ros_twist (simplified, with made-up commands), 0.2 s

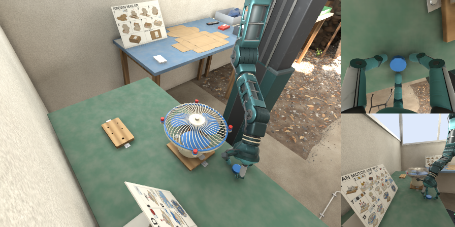R 232 342 797, 0 0 -100, -61 -80 0, 59, tips 0 -37 152, 33 19 152, -33 19 152. Base. Camera 671 594 1479, -31 -65 -69, -92 38 5

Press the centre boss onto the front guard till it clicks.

twist: {linear: {x: -0.001, y: -0.003, z: 0.000}, angular: {x: 0.00, y: 0.00, z: 0.00}}
gripper: {position: 0.051}
thumb: {thumb_x: 0.000, thumb_y: 0.014, thumb_z: 0.000}
index: {index_x: -0.007, index_y: -0.004, index_z: 0.000}
middle: {middle_x: 0.007, middle_y: -0.004, middle_z: 0.000}
cmd_vel: {linear: {x: 0.000, y: 0.000}, angular: {z: 0.00}}
